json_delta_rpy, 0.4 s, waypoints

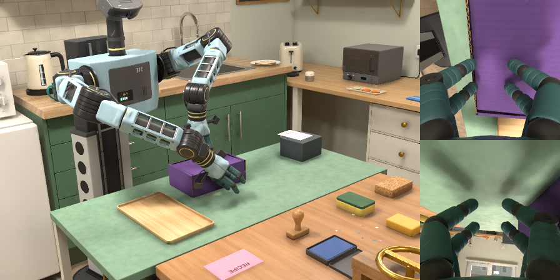R 613 -33 39, 24 63 -74, -96 25 -10, 30, tips 19 -23 131, 19 23 131, -19 24 131, -19 -23 131. L 436 -6 89, -7 2 -100, 97 -23 -8, 39, tips 19 30 130, 19 -25 130, -19 -25 130, -19 29 130. Base. Camera 1486 -1147 653, -62 72 -31, 76 65 -4

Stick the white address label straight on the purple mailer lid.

{"right": {"position": {"x": 3.1, "y": -0.2, "z": 4.8}, "rotation": {"roll": 0.0, "pitch": 0.0, "yaw": 0.6}, "thumb": {"thumb_x": 0.0, "thumb_y": 0.6, "thumb_z": 0.2}, "index": {"index_x": 0.0, "index_y": 0.0, "index_z": 0.1}, "middle": {"middle_x": 0.0, "middle_y": -1.1, "middle_z": 0.0}, "ring": {"ring_x": 0.0, "ring_y": -0.1, "ring_z": 0.6}}, "left": {"position": {"x": -1.7, "y": 0.0, "z": 30.9}, "rotation": {"roll": 0.1, "pitch": 0.8, "yaw": -0.2}, "grip": 0.49, "thumb": {"thumb_x": 0.0, "thumb_y": 6.0, "thumb_z": 1.0}, "index": {"index_x": 0.0, "index_y": -10.1, "index_z": 1.4}, "middle": {"middle_x": 0.0, "middle_y": -9.3, "middle_z": 1.4}, "ring": {"ring_x": 0.0, "ring_y": 6.7, "ring_z": 1.1}}, "base": {"forward": -0.1, "left": 0.1, "turn_left": 0.0}}
